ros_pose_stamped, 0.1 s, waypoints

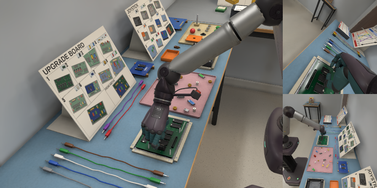R 489 239 31, 0 0 -100, 4 100 0, 12, tips 17 28 106, 17 66 108, 7 43 74, -10 40 66, -22 39 59. Base. Camera 276 859 693, 33 -75 -57, -92 -39 -3
pose: {position: {x: 0.4895, y: 0.2394, z: 0.0311}, orientation: {x: 0.022, y: 1.000, z: 0.002, w: 0.002}}
gripper: {position: 0.0119}
thumb: {thumb_x: 0.0174, thumb_y: 0.0281, thumb_z: 0.1062}
index: {index_x: 0.0173, index_y: 0.0664, index_z: 0.1078}
middle: {middle_x: 0.0066, middle_y: 0.0435, middle_z: 0.0744}
ring: {ring_x: -0.0098, ring_y: 0.0400, ring_z: 0.0663}
little: {little_x: -0.0218, little_y: 0.0393, little_z: 0.0592}
base: {forward: 0.0000, left: 0.0000, turn_left: 0.000}

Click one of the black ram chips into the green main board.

pose: {position: {x: 0.4899, y: 0.2331, z: 0.0211}, orientation: {x: 0.002, y: 1.000, z: 0.002, w: -0.004}}
gripper: {position: 0.0122}
thumb: {thumb_x: 0.0173, thumb_y: 0.0287, thumb_z: 0.1063}
index: {index_x: 0.0176, index_y: 0.0655, index_z: 0.1073}
middle: {middle_x: 0.0066, middle_y: 0.0435, middle_z: 0.0746}
ring: {ring_x: -0.0098, ring_y: 0.0398, ring_z: 0.0657}
little: {little_x: -0.0216, little_y: 0.0393, little_z: 0.0593}
base: {forward: 0.0002, left: -0.0002, turn_left: -0.001}
